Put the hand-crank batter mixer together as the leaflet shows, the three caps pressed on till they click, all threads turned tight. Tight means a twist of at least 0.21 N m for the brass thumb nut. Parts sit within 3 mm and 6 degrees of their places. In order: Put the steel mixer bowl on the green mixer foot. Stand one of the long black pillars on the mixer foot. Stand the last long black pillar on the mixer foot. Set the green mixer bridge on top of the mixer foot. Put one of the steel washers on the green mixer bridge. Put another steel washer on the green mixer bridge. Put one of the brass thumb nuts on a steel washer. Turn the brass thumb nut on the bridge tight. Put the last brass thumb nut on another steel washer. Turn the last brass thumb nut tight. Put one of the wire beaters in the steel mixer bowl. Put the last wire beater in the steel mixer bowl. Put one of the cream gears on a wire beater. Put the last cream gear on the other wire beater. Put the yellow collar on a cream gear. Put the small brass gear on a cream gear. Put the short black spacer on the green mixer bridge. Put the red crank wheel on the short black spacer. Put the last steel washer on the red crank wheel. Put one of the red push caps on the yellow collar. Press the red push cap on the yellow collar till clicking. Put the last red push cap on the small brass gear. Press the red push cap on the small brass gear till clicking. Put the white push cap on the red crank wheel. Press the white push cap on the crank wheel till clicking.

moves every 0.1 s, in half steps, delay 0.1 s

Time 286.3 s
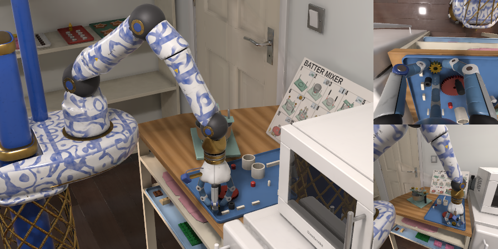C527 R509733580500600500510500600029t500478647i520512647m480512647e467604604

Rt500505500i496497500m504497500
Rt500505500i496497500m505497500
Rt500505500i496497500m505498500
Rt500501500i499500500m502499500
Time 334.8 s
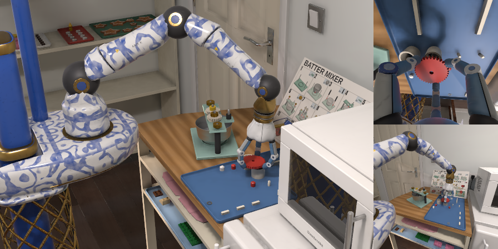C527 R543722620491599506487504401061t500458646i523514646m460524646e486618648

R500512500
R500508500
R500504500
hold
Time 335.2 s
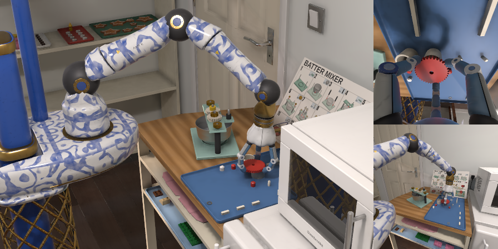C527 R543725620491599506487504401061t500458646i523514646m460524646e487620648

hold
Rt500507499i492498498m512492498
Rt500502500i497499500m504497500
Rt500499500i501500500m499500500
Rt500499500i501501500m499501500
Rt500498500i501501500m499501500
Rt500498500i502502500m499501500
Rt500494500i506504500m495502500
Ri512507500m495502500
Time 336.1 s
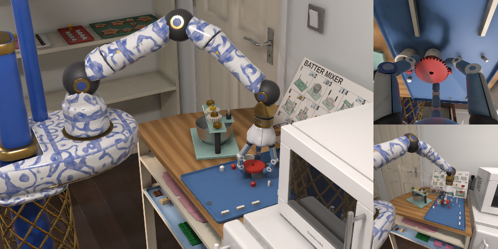C527 R543726620491599506487504401066t500456647i526515647m457526647e487620648

Rt500497500i515508500
Rm500499500
Rt500501500m502498500
Rm503498500
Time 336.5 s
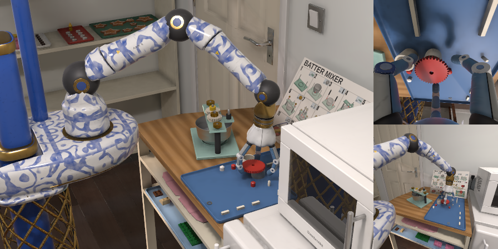C527 R543726620491599506487504401083t500451647i539523647m453527647e487620648

Rm504498500
Rm504498500
hold
hold
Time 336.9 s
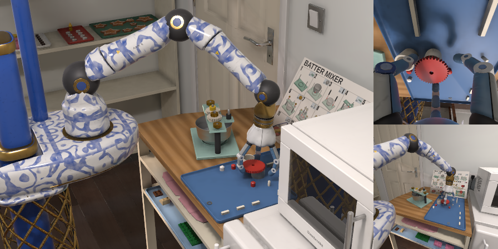C527 R543726620491599506487504401081t500452647i542524647m457525647e487620648

hold
R500488500
R500476500
R498466500504504498500
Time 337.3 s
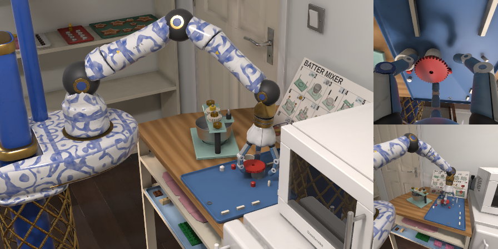C527 R543725620491599506487504401080t500452647i542524647m458524647e487620648

R494462497509508495500
R492464495513514487500
R488474495518520484500t500503500i498498500m502499500
R484482494522522482500t500508500i493496500m507496500
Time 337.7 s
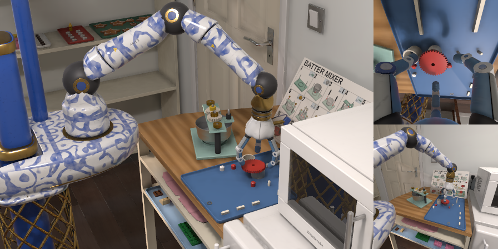C527 R543718620496599511482510402080t500452647i542524647m458524647e484613646

R480488494522522482500t500512500i490494500m510494500
R478490494522520482500t500512500i489494500m510494500
R476494494522520482500t500512500i489494500m511494500
R477496492522522482500t500512500i489494500m511494500
